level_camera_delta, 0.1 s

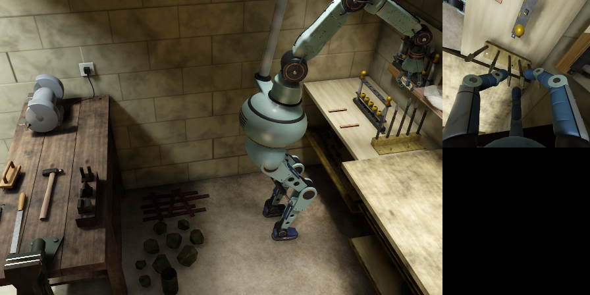R 867 963 1683, 5 100 1, 99 -5 12, 34, tips 0 -25 146, 22 12 147, -21 13 147. Base. Camera 1963, 0 62 79, 100 0 0

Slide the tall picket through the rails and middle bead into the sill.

R508502469499494500501t500501499i500500500m500501500 B500500500
